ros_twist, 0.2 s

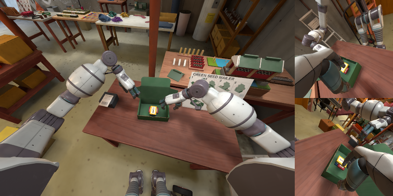R 482 -159 131, 10 -2 -99, 13 99 0, 56, tips 21 20 153, 30 96 154, 5 97 155. L 551 118 207, 8 -8 -99, 60 80 -2, 58, tips 21 -19 154, 30 -97 155, 6 -97 155. Base. Head 0 54. Camera 120 -1 744, 59 0 -81, 0 -100 0

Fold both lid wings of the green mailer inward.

right_twist: {linear: {x: 0.034, y: -0.129, z: 0.094}, angular: {x: 0.01, y: 0.01, z: 0.65}}
right_gripper: {position: 0.058}
right_thumb: {thumb_x: 0.000, thumb_y: 0.000, thumb_z: 0.000}
right_index: {index_x: 0.000, index_y: 0.000, index_z: 0.000}
right_middle: {middle_x: 0.000, middle_y: 0.000, middle_z: 0.000}
left_twist: {linear: {x: 0.136, y: -0.017, z: -0.027}, angular: {x: 0.06, y: -0.12, z: -0.56}}
left_gripper: {position: 0.058}
left_thumb: {thumb_x: 0.000, thumb_y: 0.000, thumb_z: 0.000}
left_index: {index_x: 0.000, index_y: 0.000, index_z: 0.000}
left_middle: {middle_x: 0.000, middle_y: 0.000, middle_z: 0.000}
cmd_vel: {linear: {x: 0.000, y: 0.000}, angular: {z: 0.00}}
head: {pan: 0.00, tilt: 0.00}
